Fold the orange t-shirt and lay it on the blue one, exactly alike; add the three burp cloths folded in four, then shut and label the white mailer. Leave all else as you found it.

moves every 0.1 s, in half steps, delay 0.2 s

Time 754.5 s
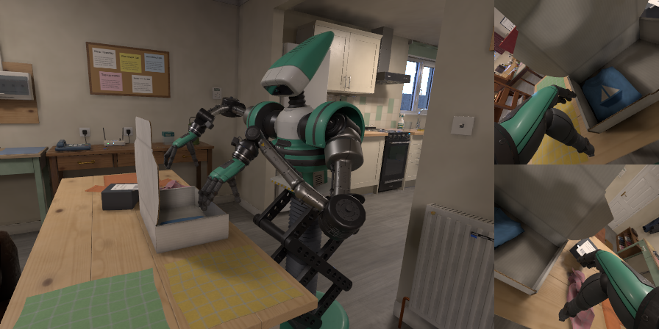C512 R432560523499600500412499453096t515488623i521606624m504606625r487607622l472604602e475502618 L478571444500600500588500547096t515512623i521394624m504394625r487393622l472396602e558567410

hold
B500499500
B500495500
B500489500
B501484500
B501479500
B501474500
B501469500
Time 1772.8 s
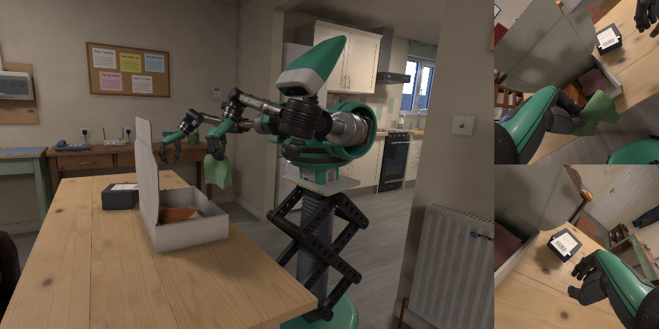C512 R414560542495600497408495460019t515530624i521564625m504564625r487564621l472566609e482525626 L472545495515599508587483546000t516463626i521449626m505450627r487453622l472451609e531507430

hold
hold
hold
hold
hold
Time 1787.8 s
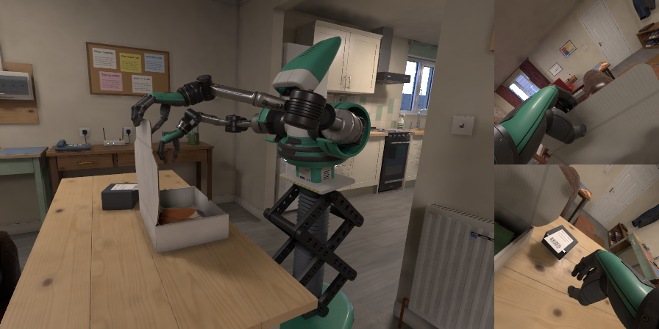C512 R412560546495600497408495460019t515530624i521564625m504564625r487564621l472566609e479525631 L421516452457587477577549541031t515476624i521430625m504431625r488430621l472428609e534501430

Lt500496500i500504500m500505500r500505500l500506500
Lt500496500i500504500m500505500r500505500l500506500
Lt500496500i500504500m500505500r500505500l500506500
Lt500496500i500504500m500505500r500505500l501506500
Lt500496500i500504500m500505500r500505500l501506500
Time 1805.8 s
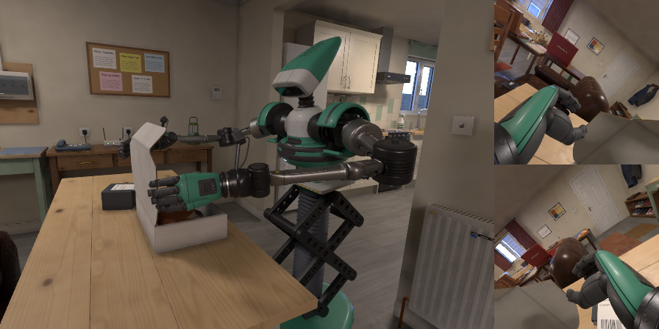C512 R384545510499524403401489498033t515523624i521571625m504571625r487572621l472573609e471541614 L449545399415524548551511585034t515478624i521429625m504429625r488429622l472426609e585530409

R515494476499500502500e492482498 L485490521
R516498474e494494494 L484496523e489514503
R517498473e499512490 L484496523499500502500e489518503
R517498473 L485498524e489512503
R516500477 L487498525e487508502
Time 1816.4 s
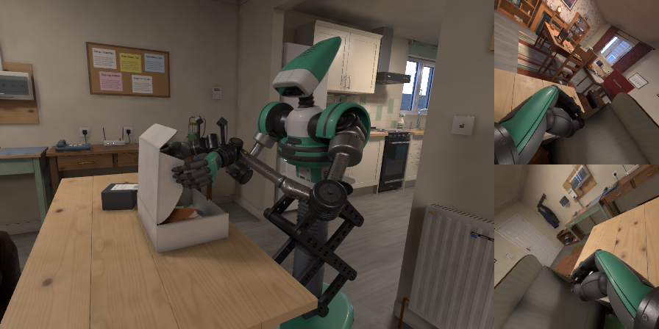C512 R412545497427522435435508575000t515538624i521553626m504553625r488552621l472551609e492579574 L450544429408523469467493594000t515464624i521450624m504450626r487450622l473444609e555564432

R512508503499498502500t502510497i499495498m501496498r500498499 L508508510499502502500e510512503
R511508502 L506508509e509510505
R511510502499500502500 L506508509501500503500e508510507
R510510503 L506510509e510510506
R508510502 L508510507499502502500e510510506
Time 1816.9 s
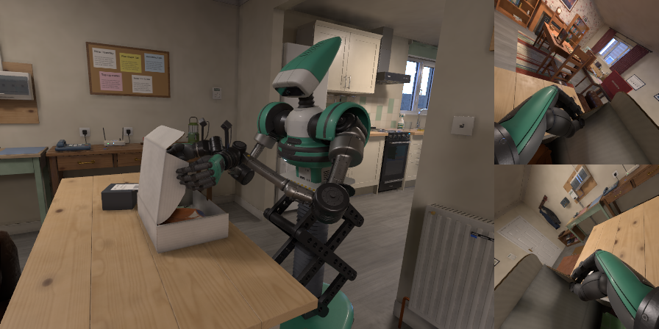C512 R415546498427519434434507575000t515538624i521553626m504553625r488552621l472551609e494581576 L453546431407520469467494594000t515464624i521450624m504450626r487450622l473444609e557566433

R508510502499498502500 L506510506499502502500e511510505
R510510503 L505510508e509510505
R508510502 L505510508499502502500e509512508
R508510502499500502500 L505510508e511512509
R510512503 L508512507499500502500e508512510
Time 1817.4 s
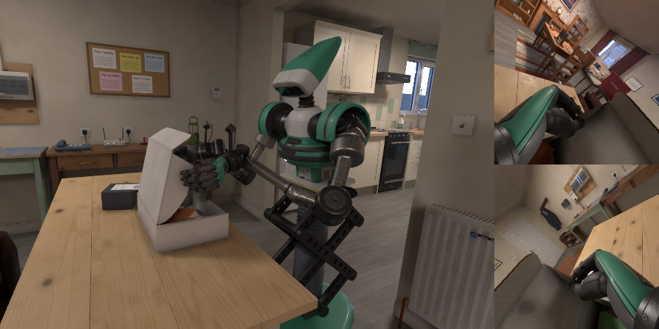C512 R417548499427517434434506575000t516538624i521553626m505553625r488552621l472551609e496582579 L455547432407517469467494594000t516464624i521450624m504450626r487450622l473444609e560568435

R510512503 L506512509e508510507
R508512502499498502500 L505512508
R508512502 L505512508499502502500
R508512502 L506512506
R509512501498500499500 L506512506t499489497m501507496
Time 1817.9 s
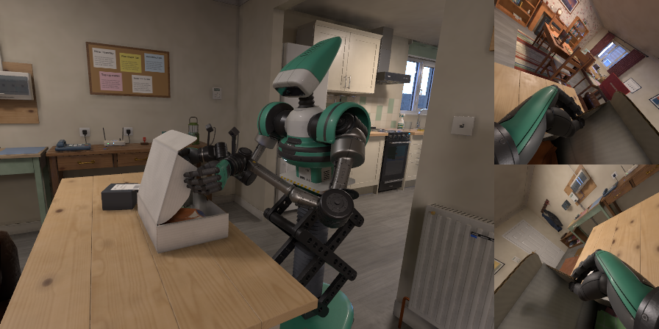C512 R419550501427514434434505575000t516538624i521553626m505553625r488552621l472551609e498583582 L457549433406515468467494594000t516464624i521450624m504450626r487450621l473444609e562571436

R508512502497500501500m500495497r500499499 L503512507500500500500
R508512502 L503512507499500502500e509510508
R508514502499498502500 L505514508e512512512
R508514502 L504514505499502502500e512512512
R508514502500500500500 L504514505e512512512
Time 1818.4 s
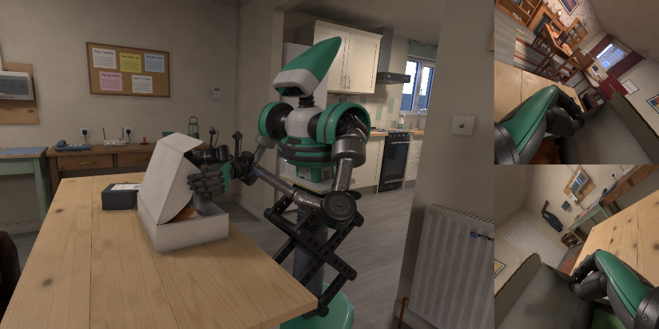C512 R421552502426512434434506575000t516538624i521553626m504553624r488552621l472551609e500584584 L459551435406513468467495594000t515464625i521450625m504450626r487450621l473444609e565572437

R506514501499500502500t500509497r499500500 L503514507e510512511
R506514501 L503514507499500502500
R506514501 L503514507
R506514501500500500500 L501514505
R506514501499500502500 L502514504500502500500
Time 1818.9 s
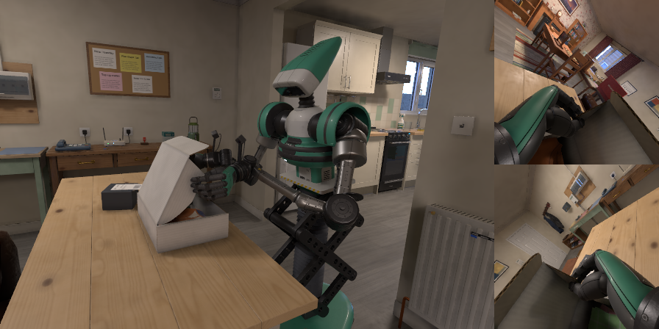C512 R424554503426510434434505575000t516538624i521553626m504553624r487552621l472551609e502584587 L461553436406510468467495594000t515464625i521450625m504450626r487450621l473444609e568575439

R506514501499498502500 L502514504499502502500
R506514501499498502500 L501514505
R504516500 L501514505499502502500
R504514500 L502516504
R506516501500500500500 L502516504
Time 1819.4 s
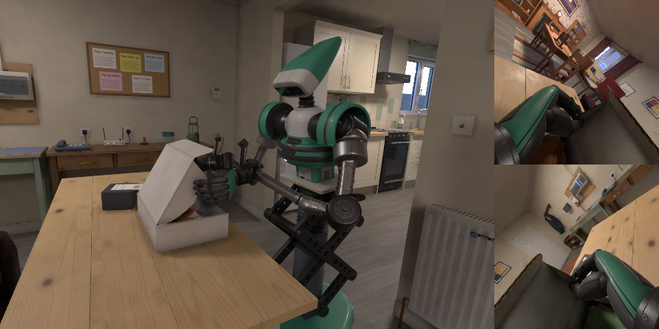C512 R425556504426507433433505574000t516538624i521553626m504553624r487552621l472551609e504585589 L463555437406508468468495595000t515464625i521450625m504450626r487450621l473444609e570576439

R504516500 L502516504498500499500
R504514500t499509496m500494497r501500500 L501514505
R504514500500498500500 L501514505
R504516500 L502514504
R504516500 L502516504
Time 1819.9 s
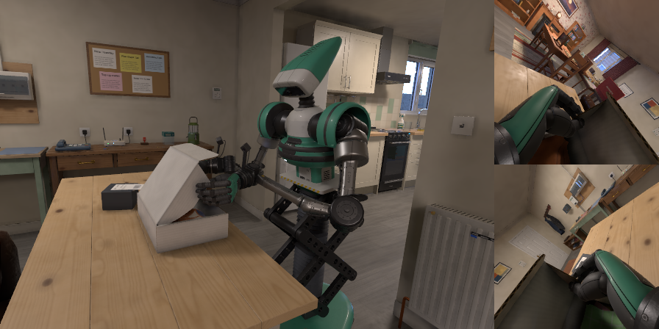C512 R427559505426506433434505575000t516538624i521553626m504553624r487552621l472551609e506586591 L465558438405506468468496595000t515464625i521450625m504450626r487450621l473444609e572577440

R504516500 L502516504
R504516500e500498507 L501514503e508506510
R503514499 L501514503e509510512
R502514501 L501514505e509510512
R504514500 L501514505e509508512
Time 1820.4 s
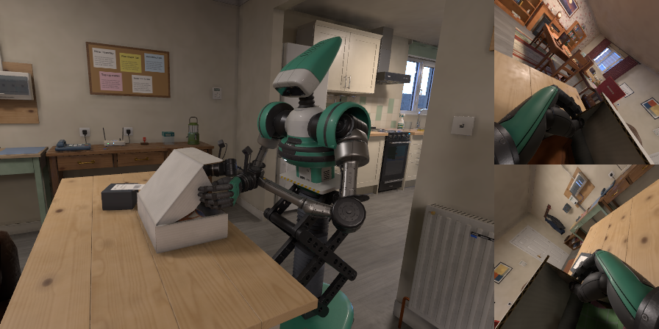C512 R428562506426506433433505574000t516538624i521553626m504552624r488552621l472551609e508585593 L466561438405506468468496595000t515464625i521450625m504450626r487450621l473444609e574578441

R504512500 L501512503
R503512499 L501510503
L499508502
hold
hold
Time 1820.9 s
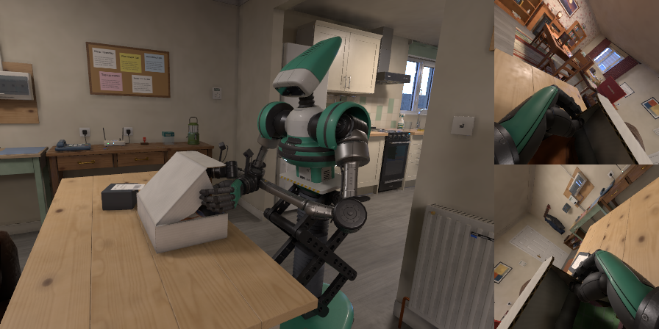C512 R429564506426506433433505574000t516538623i521553626m504552624r488552621l472551609e509585594 L467563439405506468468496595000t515464625i521450625m504450626r487450621l473444609e576579443

Rt499507498i500496499m500496498 Lt501490497r500501500
Rt500503499i500498499m500498499
Rt500499500i500501500m500501500
Rt500499500r500502500l500502500
Rt500498500i500502500m500502500r500503500l500503500
Rt500498500i500502500m500502500r500504500l500504500
Rt500495500i500506500m500507500r500507500l500506500
Rt500489501i500513499m500510500r500512501l500515500
Rt500486501i499519499m501518500l500518500
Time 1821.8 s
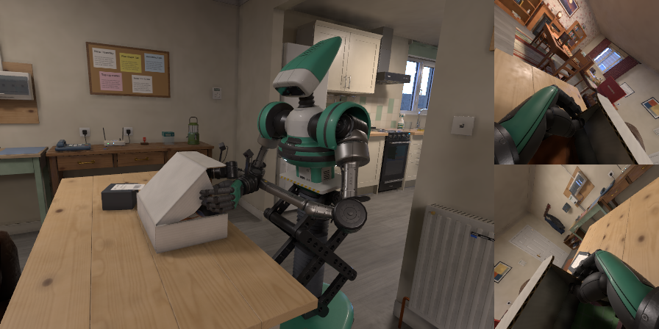C512 R429564506426506433433505574006t516535624i521557626m504556624r488556621l472554609e509585594 L467563439405506468468496595000t516464625i521450625m504450626r487451621l473444609e577579443

Rt500490501i500515499m501516500r500509500
Ri500506500m500511500r500508500l500509500 Lr501502499
Ri501499501m500501501
R499500502
Ri500498500m500497501r500501500
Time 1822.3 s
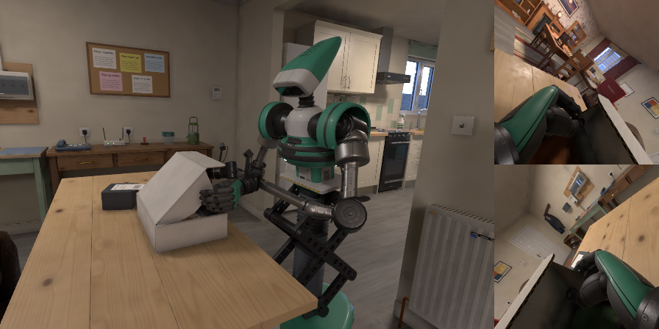C512 R429565506426506433433505574038t515522625i521574625m504576624r488571621l472574609e509585594 L467563439405507468468496595000t516464625i521450625m504450626r488451621l473444609e576579443

Rm500498500
hold
R503500502
R521498512
R537498525
R543498533
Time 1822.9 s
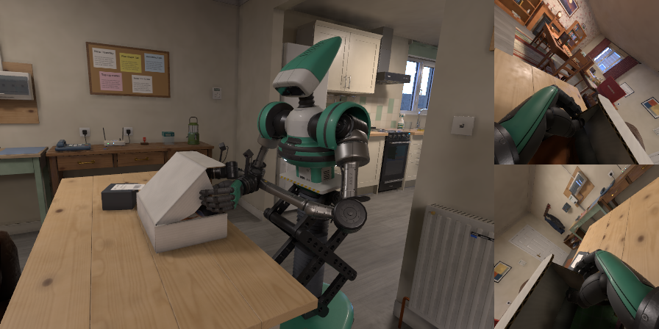C512 R430565506426506433433505574035t515522625i521572625m504572625r488573621l472575609e509585595 L467563439405507468468496595000t516464625i521450625m504450626r488451621l473444609e576579443

R542498535e520494540
R534496532e514492539
R522496532
R506496532502500501500
R493496531506496501500
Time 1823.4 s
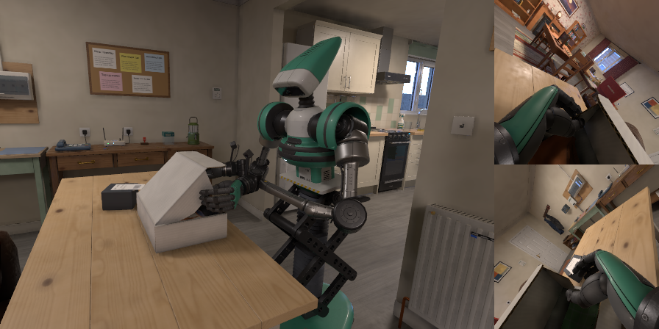C512 R441564515426507433433505574035t515522625i521572625m504572625r488573621l472575609e515584604 L467563439405507468468496595000t516464625i521450625m504450626r488451621l473444609e576579443

R476496539512494500500
R463496550514492499500e477456565
R462494547517490499500e471448567
R468492537519490500500e474450554
R481494519513494501500
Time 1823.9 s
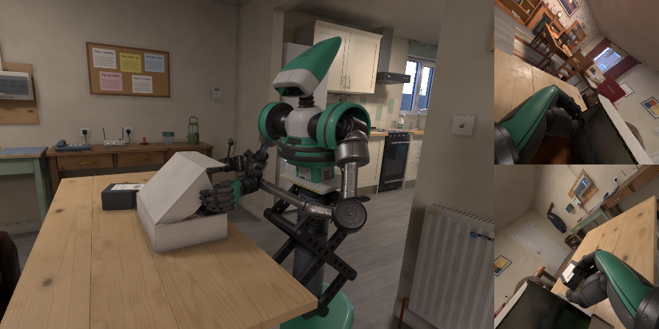C512 R436563526430513430429498570035t515522625i521572625m504572625r488573621l472575609e513577617 L467563439405507468468496595000t516464625i521450625m504450626r488451621l473444609e576579443

Lm500506497r500501500
hold
hold
R497498501500500500500l500499500
R487496502505496499500t500495499i500505500m500505500r500505500l500505500
